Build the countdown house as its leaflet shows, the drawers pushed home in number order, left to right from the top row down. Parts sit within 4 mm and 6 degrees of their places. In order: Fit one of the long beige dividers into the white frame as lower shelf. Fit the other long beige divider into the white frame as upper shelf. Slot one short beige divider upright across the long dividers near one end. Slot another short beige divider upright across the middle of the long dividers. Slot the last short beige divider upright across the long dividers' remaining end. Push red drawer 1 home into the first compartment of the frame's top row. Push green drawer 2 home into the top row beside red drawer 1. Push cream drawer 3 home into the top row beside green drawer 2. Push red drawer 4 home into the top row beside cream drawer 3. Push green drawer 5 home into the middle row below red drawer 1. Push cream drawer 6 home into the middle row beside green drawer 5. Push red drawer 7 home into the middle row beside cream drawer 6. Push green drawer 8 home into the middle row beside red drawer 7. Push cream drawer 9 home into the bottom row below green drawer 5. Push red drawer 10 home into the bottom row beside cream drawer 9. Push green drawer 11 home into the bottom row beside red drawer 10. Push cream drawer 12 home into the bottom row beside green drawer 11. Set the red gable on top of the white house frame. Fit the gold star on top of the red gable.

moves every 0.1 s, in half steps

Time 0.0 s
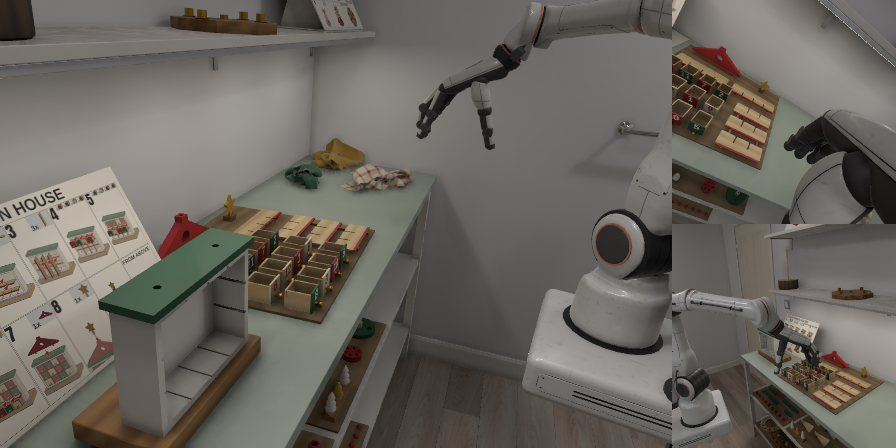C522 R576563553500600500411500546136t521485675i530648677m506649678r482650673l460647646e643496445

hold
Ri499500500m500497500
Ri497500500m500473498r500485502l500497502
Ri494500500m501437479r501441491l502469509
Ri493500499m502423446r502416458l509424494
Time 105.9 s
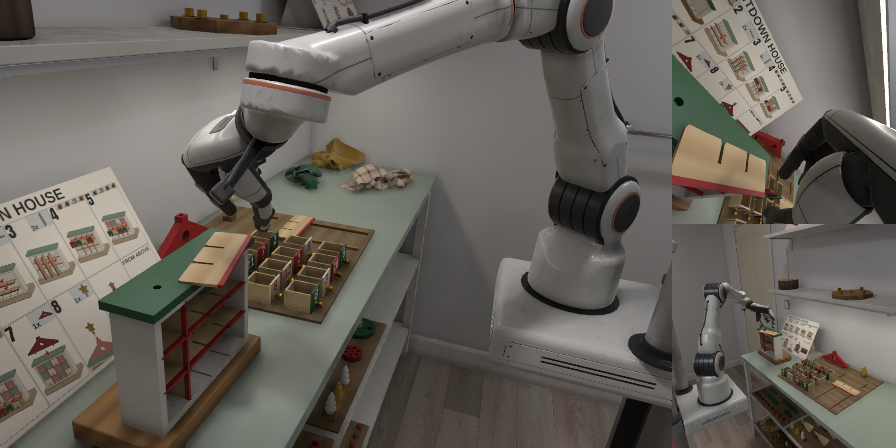C522 R473570424519582554412489547023t521535676i521598678m509562605r486557594l470555584e576495433

R531506475539426464500
R531510477541428462500
R531512479541430462500
R533514479543430462500
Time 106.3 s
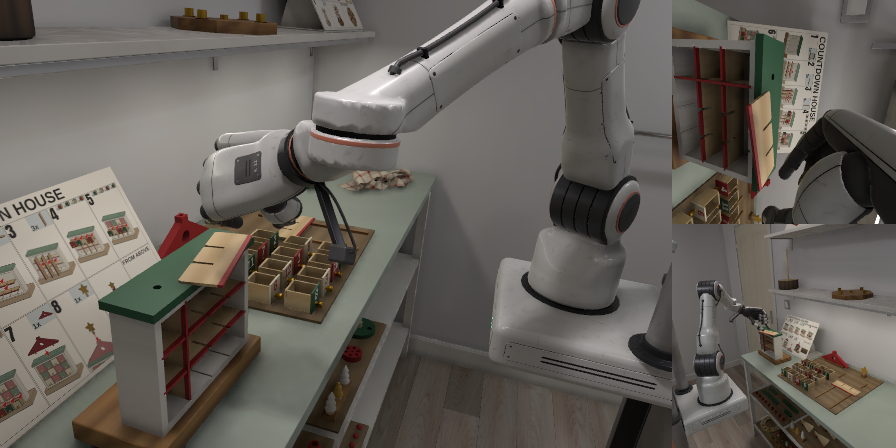C522 R477571421504560580400508500023t521535676i521598678m509562605r486557594l470555584e584491433

R533514481545432464500
R533518483547432466500
R529518485549434466500
R528520489551434466500
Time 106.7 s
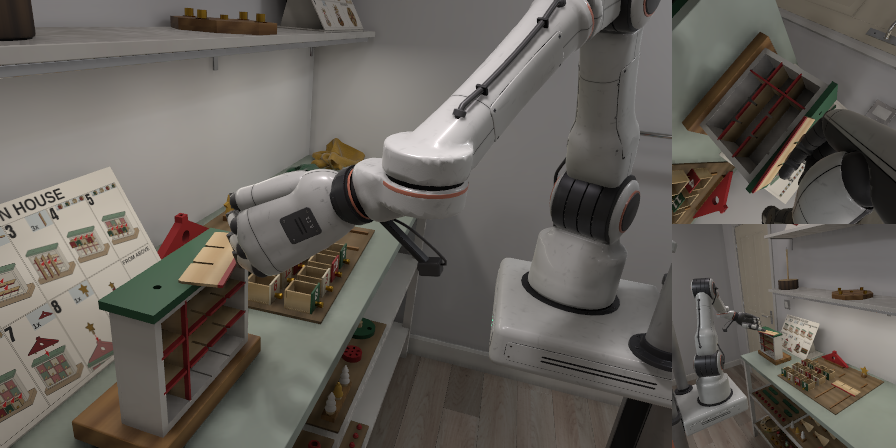C522 R482573417466526590422546457023t521535676i521598678m509562605r486557594l470555584e592487435

R524522491551436468500
R522524493553436470500
R518526497553436470500
R512526500555436470500
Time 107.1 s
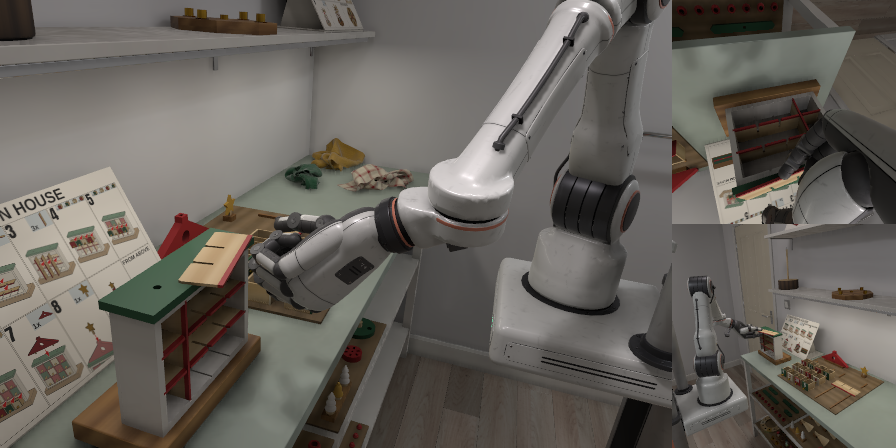C522 R484578414428504569461580454023t521535676i521598678m509562605r486557594l470555584e598484440

R506524502557436472500
R500524504557436476500
R494522508557434478500
R488514508549442480500
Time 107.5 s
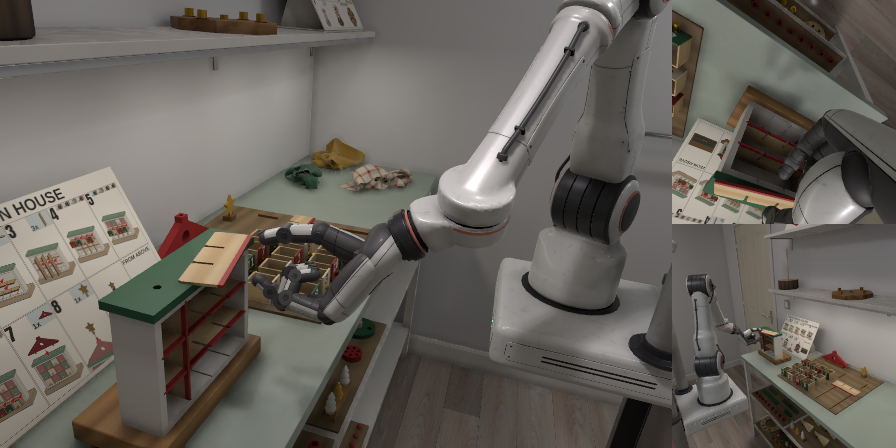C522 R482583412404497527493598484023t521535676i521598678m509562605r486557594l470555584e602482446

R480510511543452484500
R478504507528468491500
R480502505512486496500
R488498502
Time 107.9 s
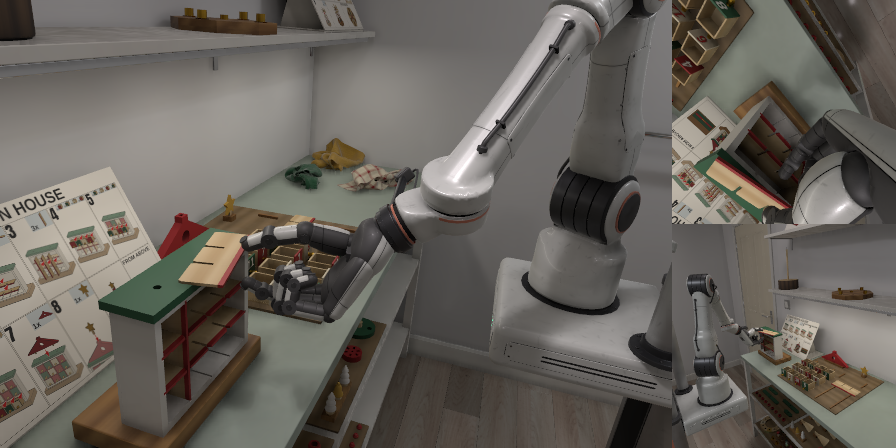C522 R477584412400500507500600501023t521535676i521598678m509562605r486557594l470555584e603482448

hold
hold
hold
R496498502
R490498504
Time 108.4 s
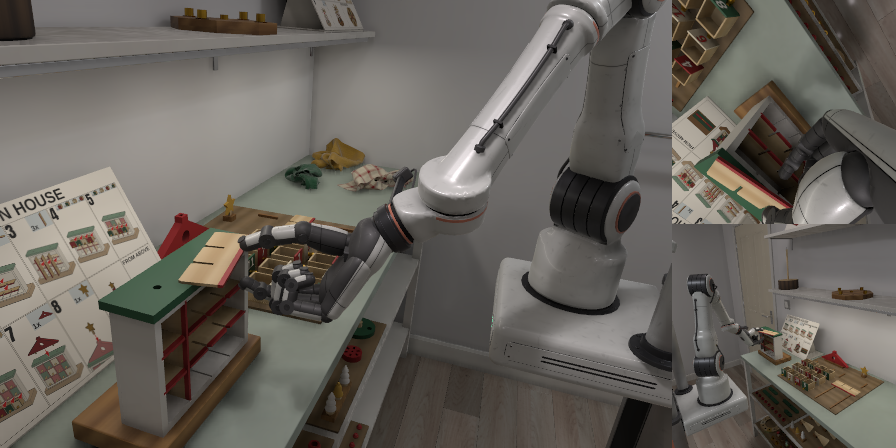C522 R477584412400500507500600500023t521535676i521598678m509562605r486557594l470555584e602482448

R482498507500502502500
R480498507498504502500
R482500505
R488498504
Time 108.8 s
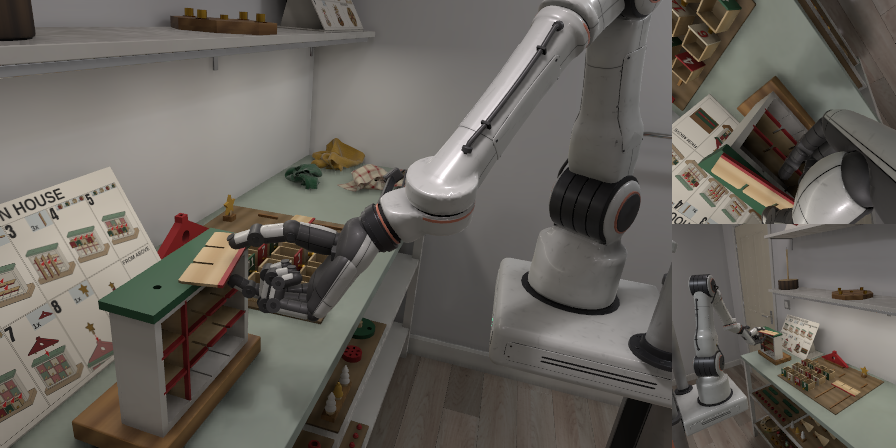C522 R473584413400500509499600499023t521535676i521598678m509562605r486557594l470555584e599483447

R494498502
R500498502
hold
hold
Rt500504500i500495500
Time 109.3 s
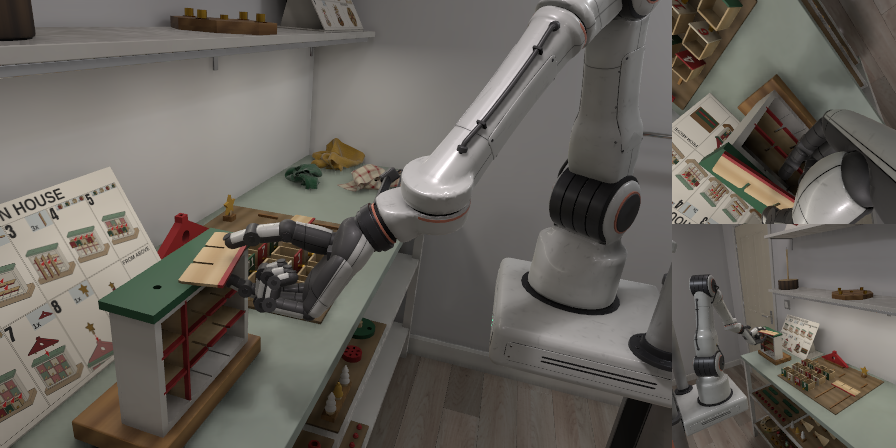C522 R472584413400500509499600499023t521535676i521598678m509562605r486557594l470555584e599483447

hold
Rt500504500i500495500
Rt500504500i500495500
Ri500495500
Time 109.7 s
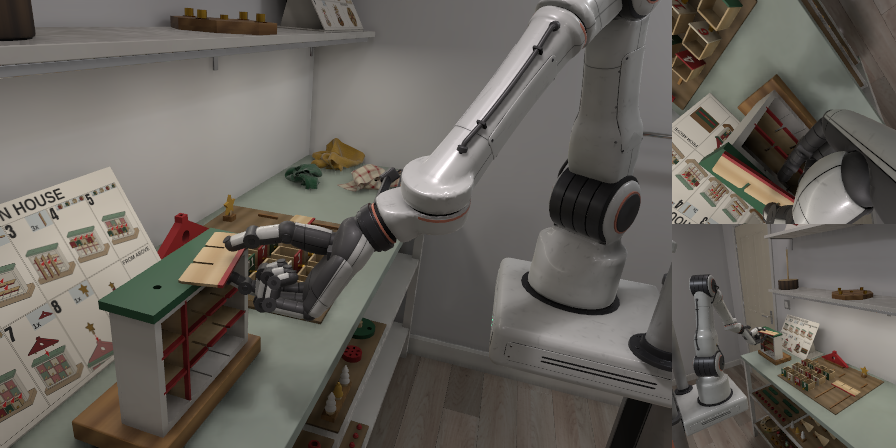C522 R472584413400500509499600499016t522540676i522593678m509562605r486557594l470555584e599483447

Rt500503500i500495500
Rt500503500i501494500
Rt500504500i501494500
Ri501494500
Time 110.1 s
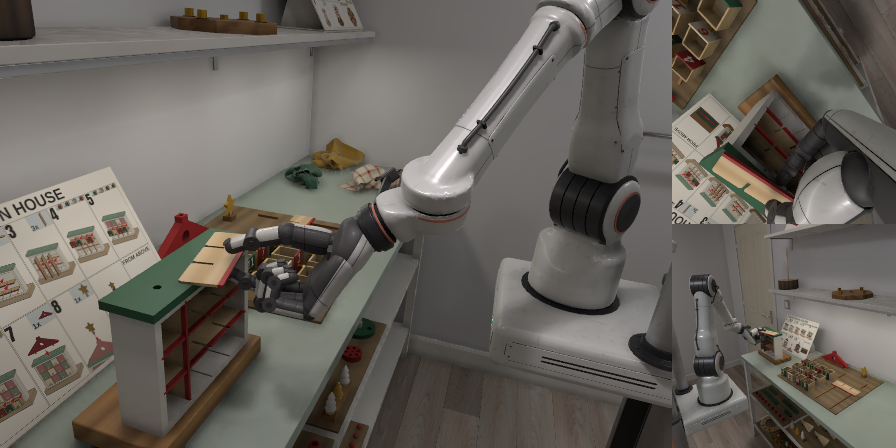C522 R472584413400500509499600499008t522544676i523585678m509562605r486557594l470555584e599483447

Rt499504500i500494500
Rt499504500i500494500
Rt500504500i501494500
Rt500504500i501494500
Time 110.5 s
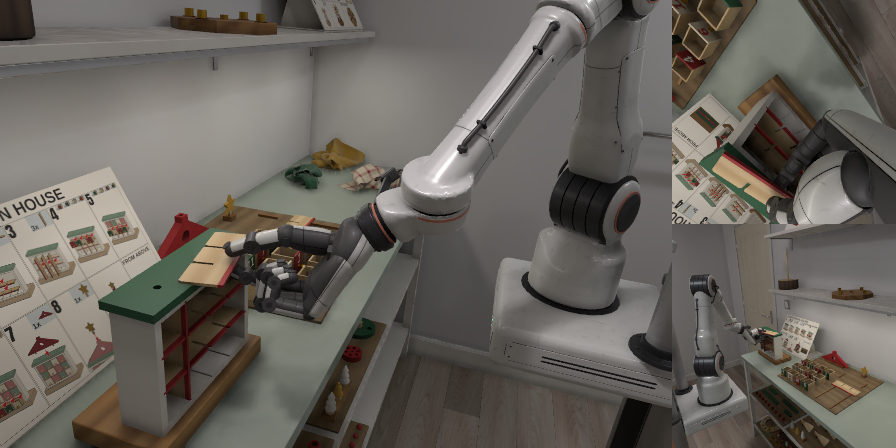C522 R472584413400500509499600499000t521549676i523578679m509562605r486557594l470555584e599483447

Rt500504500i500495500
Rt500504500i500499499
Rt500504500
R502496502t500503499i501494498
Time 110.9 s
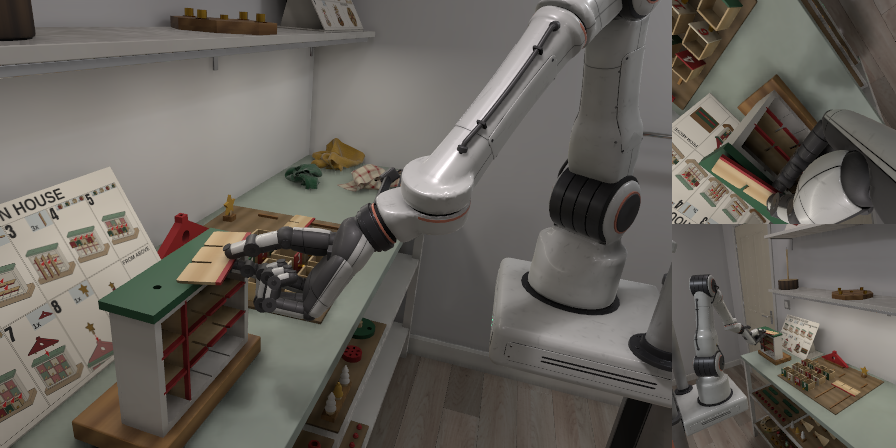C522 R472584413400500509499600499000t521551677i524574678m509562605r486557594l470555584e599483447

R504494500t501510497i502490497m500500497r500500497l500501498
R510490498504500502500t502517494i503484494m500499495r500500496l501500496
R518484495510498502500t502520493i503484494r500500496l501501496
R530484491522496503500t502520493i502483493m500500495r500500496l501501496
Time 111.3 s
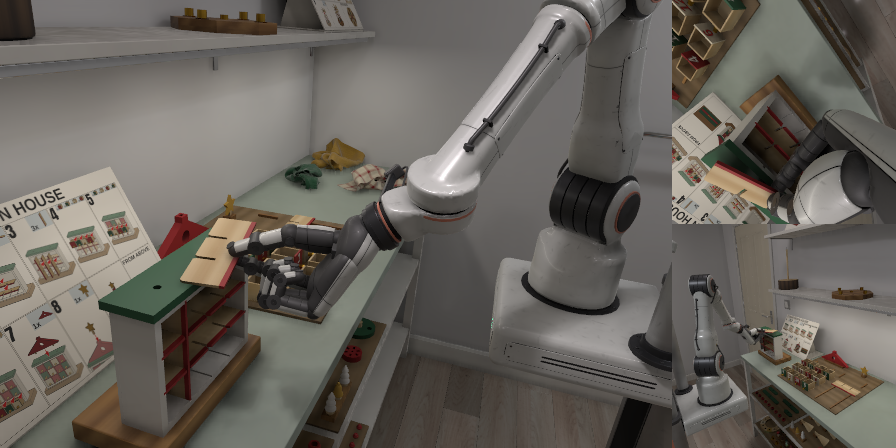C522 R474582412400499508499600503000t521553676i525572678m509561601r486557590l470556581e601482447

R537488486540494504500t502518494i502482493m500500495r500500496l501501496
R539498480554494504500r500501496
R535514481562494501500m500500496r500501496l500501497
R527528481566496501500m500500496r500501496l500501497
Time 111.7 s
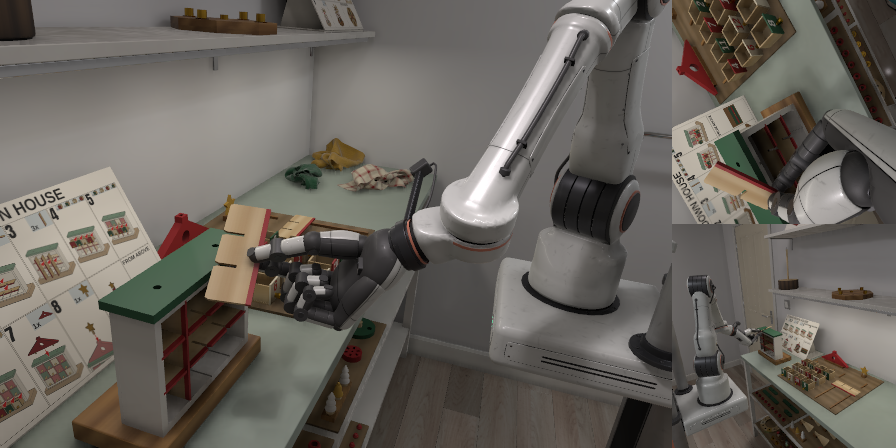C522 R482582408400496501497592539000t521553676i524572678m509561596r486558585l470557577e599484441

R519538483566500499500
R513548483568504497500t503518494m500501496r500501496l500501497
R507552484566508497500
R503556484562512497500
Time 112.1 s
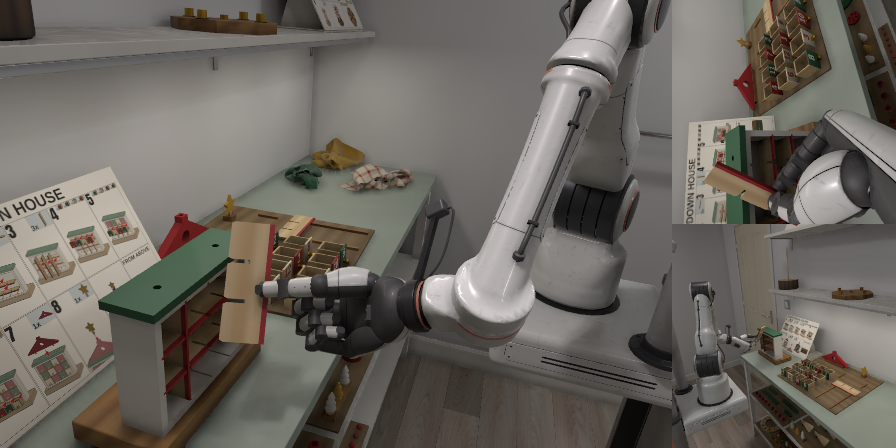C522 R485591404400499501501562579000t521553676i524572678m509562591r486559581l469559573e588494423

R501560484560518498500m500502498r499502499l500501499
R499560484556522498500
R495560484548526500500
R491556486540532500500
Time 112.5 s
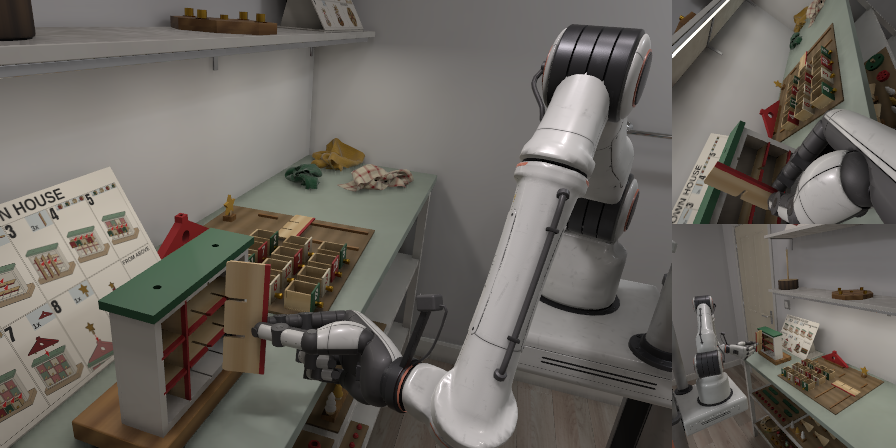C522 R484604401401500517516524596000t521553676i524572678m509564589r486560580l469560572e576515403

R486550489530536503500
R480544493520540503500
R480530499510530504500
R486514503
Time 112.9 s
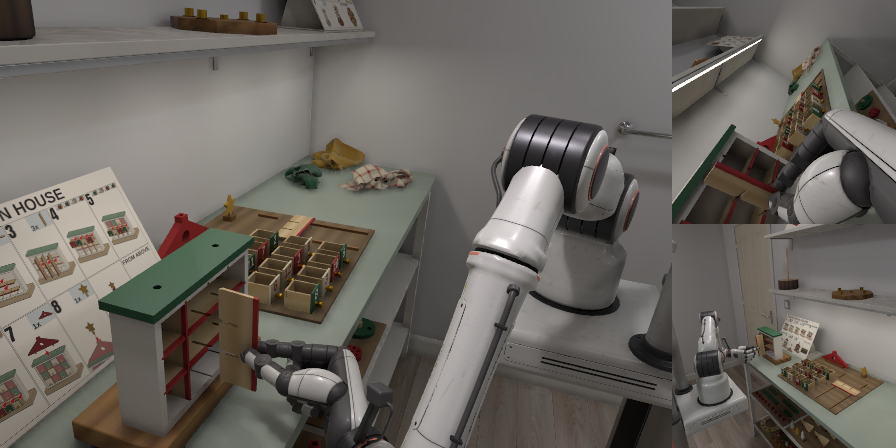C522 R481613400409496542541509591000t521553676i524572678m509564589r486560580l469560572e566538394

R492502504500502504500
hold
hold
Rt504518494r500501499
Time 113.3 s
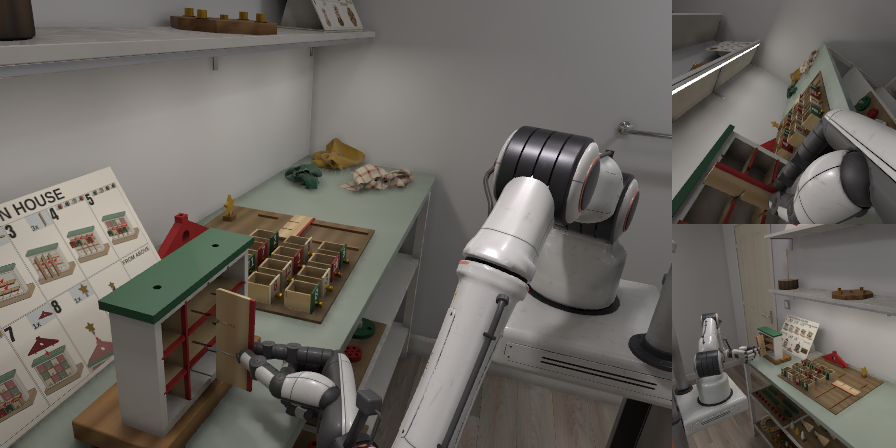C522 R480613401410494543542509590000t521553676i524572678m509564589r486560580l469560572e565540394

hold
hold
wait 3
R500500504498498500500
R500502508494496502500
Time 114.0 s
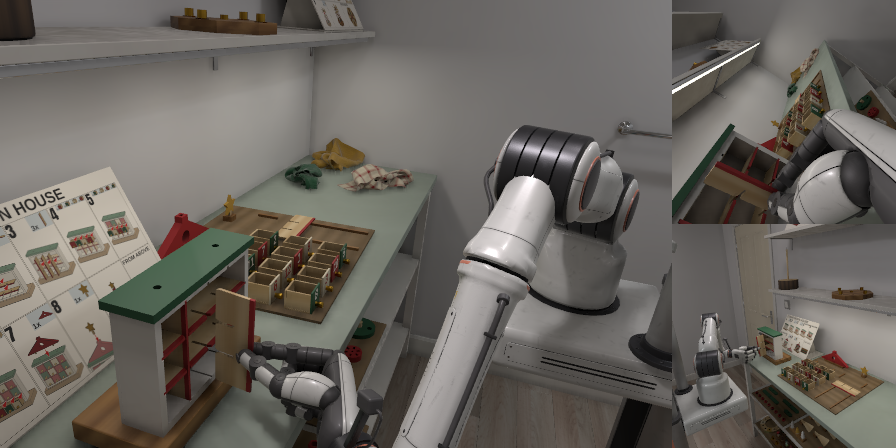C522 R480614401409495542541510590000t521553676i524572678m509564589r486561579l469560572e565539394

R500502510492496502500
R500500508492496502500
R502500506
hold
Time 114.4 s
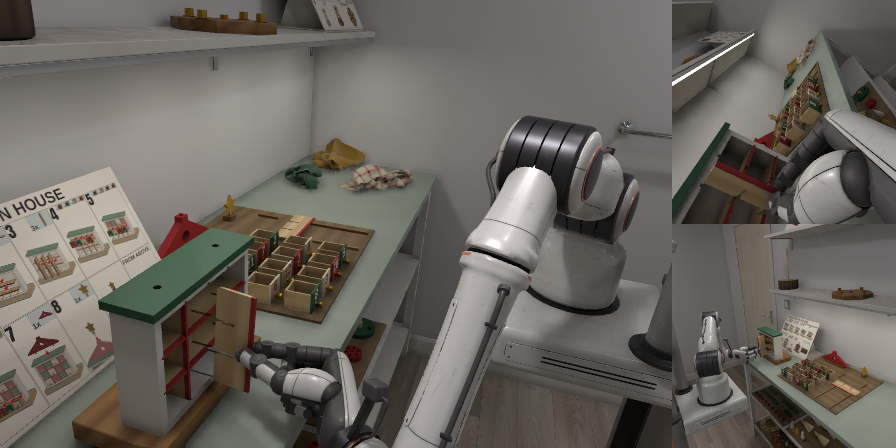C522 R480614402408494540539515591000t521553676i524572678m509564589r486561579l469560572e566537395

hold
hold
R500496502
R496496502
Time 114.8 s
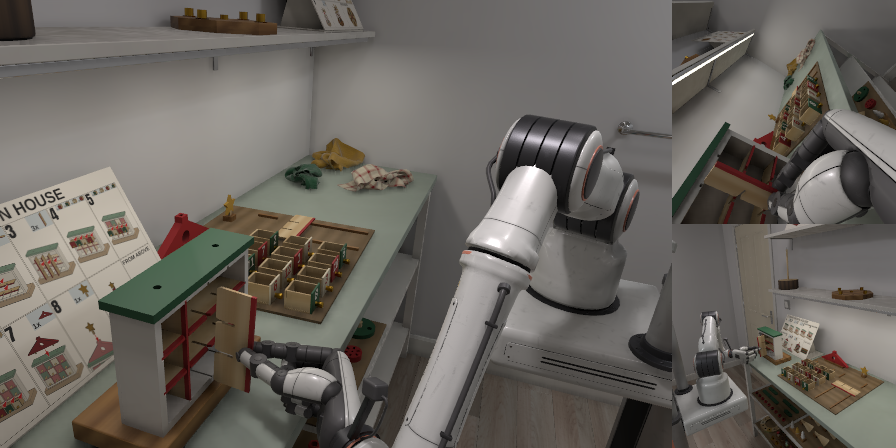C522 R480614402408495540539515591000t521553676i524572678m509564589r486561579l469560572e566537395

R494496504
R494496504t505519494i503482493
R494494504
R494496504
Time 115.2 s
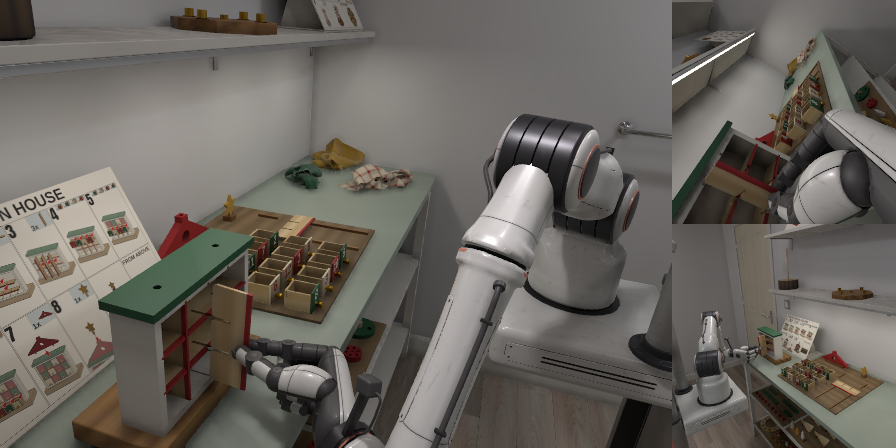C522 R478613402408495540539515591000t521553676i524572678m509564589r486561579l469560572e565537396

R494498504
R494498504
R496500504
R496504504
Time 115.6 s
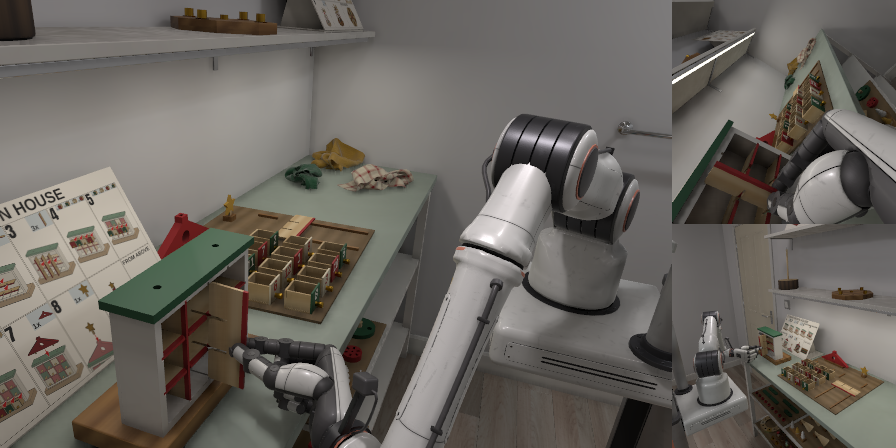C522 R477613403409495540539515591000t522553676i524572678m509564589r486561579l469560572e564537396

R494504504500498498500
R500498502500500500500
hold
hold
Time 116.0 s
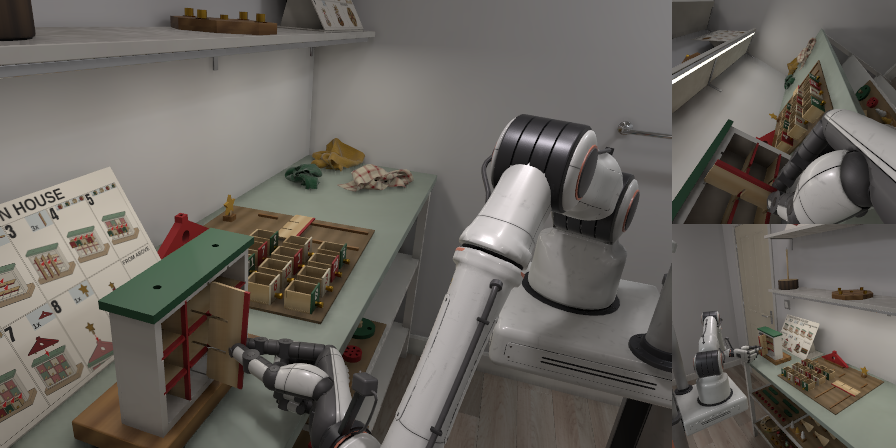C522 R477613403408495540539515591000t522553676i524573678m509564589r486561579l469560572e565537396

hold
hold
hold
R506498500
R508498500
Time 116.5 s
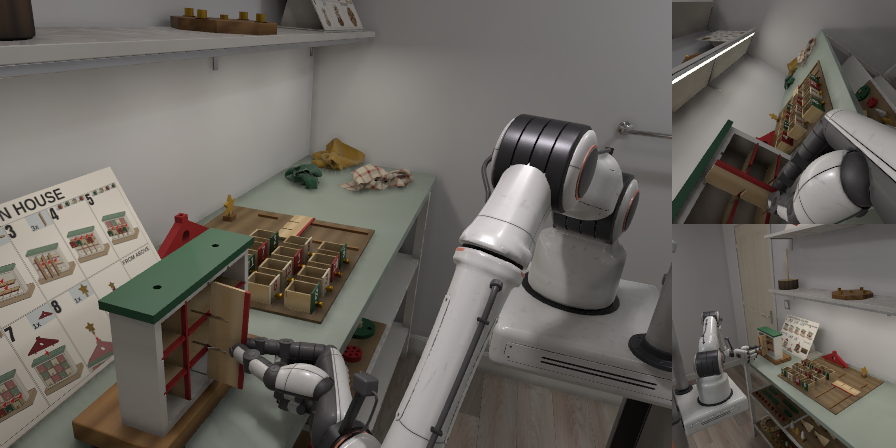C522 R478613403408495540539515591000t522553676i524573678m509564589r486561579l469560572e565537396

R512498498
R514500497502500500500
R512500500
R508502502504498500500
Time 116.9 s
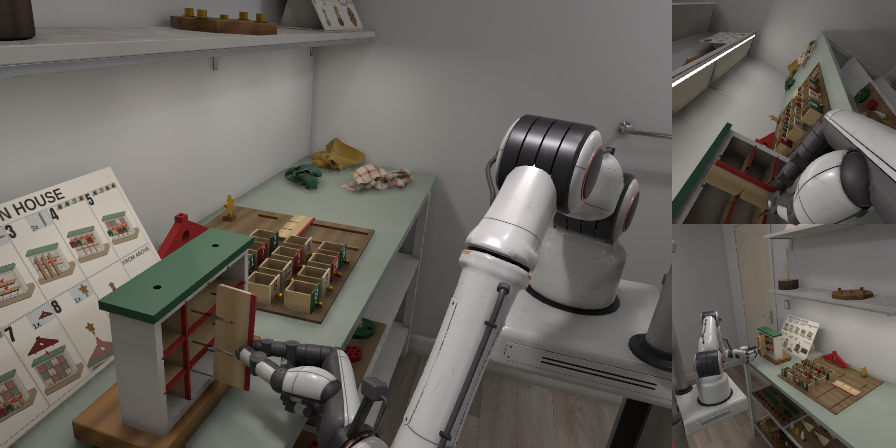C522 R480614402408494540539514591000t522553676i524573678m509564589r486561579l469560572e566537395

R506500502
hold
hold
hold
R498498502
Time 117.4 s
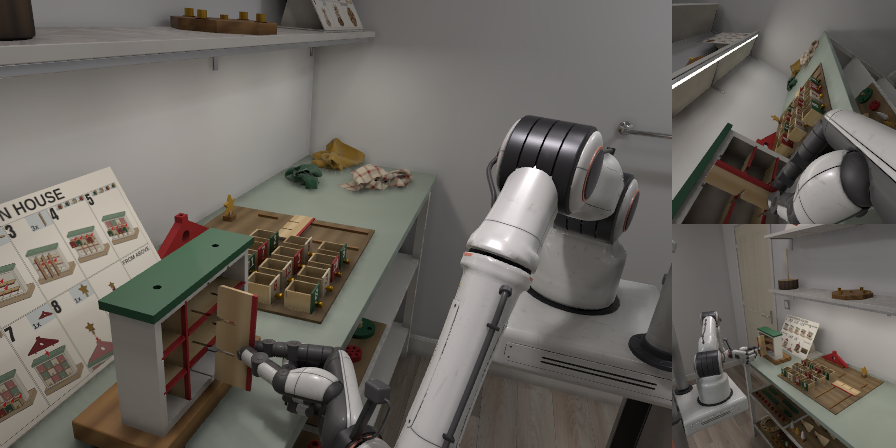C522 R480614402408494539538512592000t522553676i524573678m509564589r486561579l469560572e566537395

R496498502
R494498502
R494498502
R494498504
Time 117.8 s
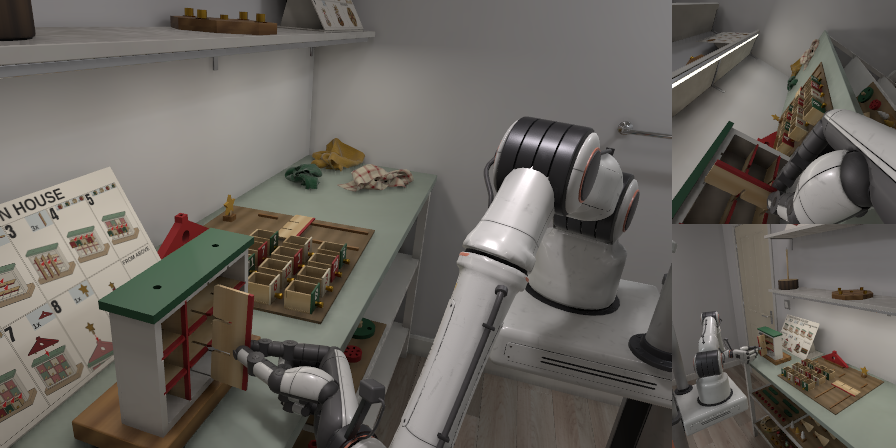C522 R479614402408494539538512592000t522553676i524573678m509564589r486561579l469560572e565537395

R492498504
R494498504
R496498504
R496500504
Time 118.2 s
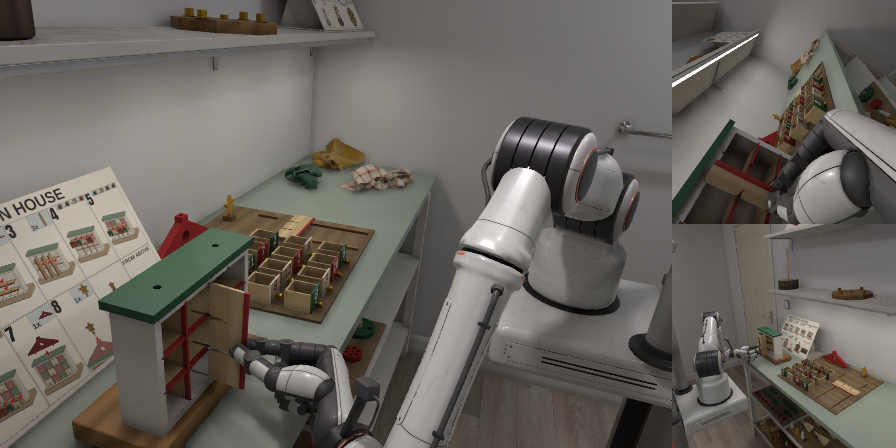C522 R477613403408494539538513592000t522553676i524573678m509564589r486561579l469560572e564538396

R496502504
R496502504498500498500
R500498502500500500500
hold
